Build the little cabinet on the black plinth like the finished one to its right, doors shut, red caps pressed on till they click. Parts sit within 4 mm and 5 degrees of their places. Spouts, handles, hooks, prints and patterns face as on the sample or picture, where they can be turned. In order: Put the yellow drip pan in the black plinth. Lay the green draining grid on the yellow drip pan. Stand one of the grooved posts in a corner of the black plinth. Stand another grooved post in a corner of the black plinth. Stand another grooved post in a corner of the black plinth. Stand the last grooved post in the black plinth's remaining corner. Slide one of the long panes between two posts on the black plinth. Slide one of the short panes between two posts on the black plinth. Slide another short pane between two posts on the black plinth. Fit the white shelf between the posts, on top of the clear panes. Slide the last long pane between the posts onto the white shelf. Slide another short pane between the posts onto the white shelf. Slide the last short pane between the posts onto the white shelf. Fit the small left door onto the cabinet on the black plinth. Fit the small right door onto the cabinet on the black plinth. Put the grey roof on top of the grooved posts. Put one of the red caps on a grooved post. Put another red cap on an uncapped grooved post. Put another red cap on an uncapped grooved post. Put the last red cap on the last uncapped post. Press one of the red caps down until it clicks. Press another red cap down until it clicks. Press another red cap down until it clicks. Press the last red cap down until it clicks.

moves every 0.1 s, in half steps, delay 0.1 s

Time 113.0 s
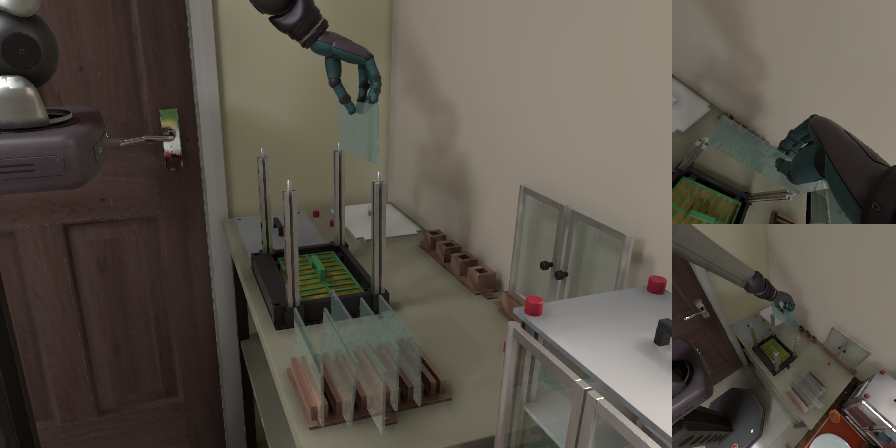C521 R509543506515599492595488527000t514540623i521555626m503556626r487556622l472570609e414434481

hold
hold
R498498496
hold
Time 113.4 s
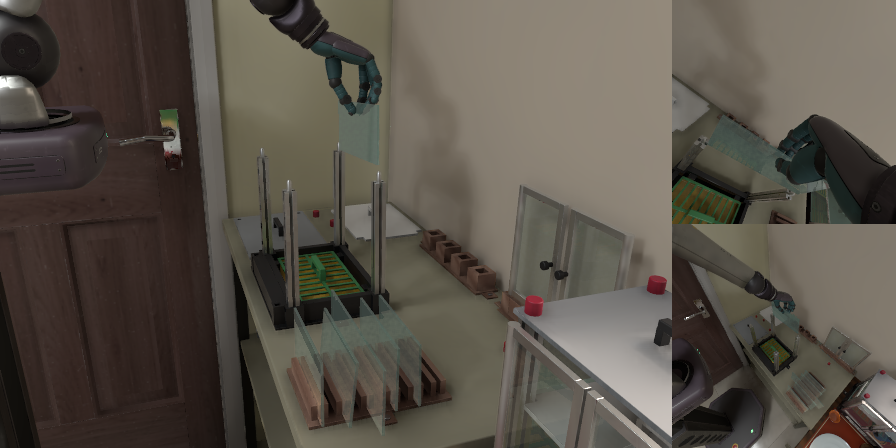C521 R509543506515599492596488527000t514540623i521555626m503556626r487556622l472570609e414434481

hold
R496498498
R496500500502498498500
R496504500
R496508500
